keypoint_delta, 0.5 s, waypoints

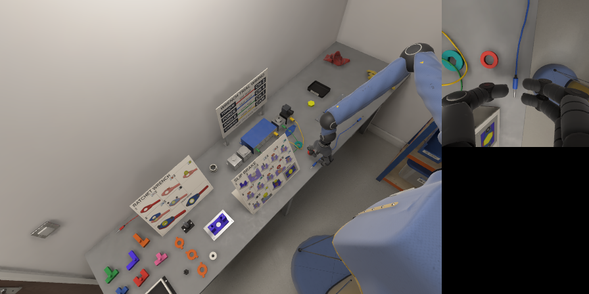R 402 1378 708, -1 100 1, 67 1 -74, 23, tips 0 -23 159, 15 22 160, -15 22 160. Base. Camera 2245, -12 85 52, 99 14 0

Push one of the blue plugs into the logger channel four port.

R497534498502501498496501504t500500500i500500500m500501500 B500501500
